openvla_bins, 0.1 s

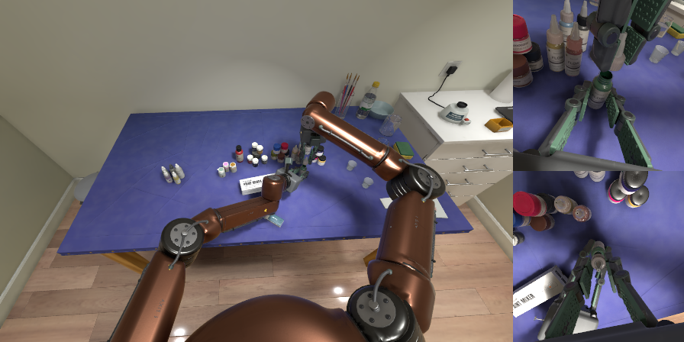R 215 -51 889, 0 62 78, 100 4 -3, 23. L 210 5 952, 57 -20 79, 75 52 -41, 28. Camera 780, 0 -62 -78

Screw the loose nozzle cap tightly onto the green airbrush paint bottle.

128 129 129 128 127 127 32 128 128 128 128 128 128 40
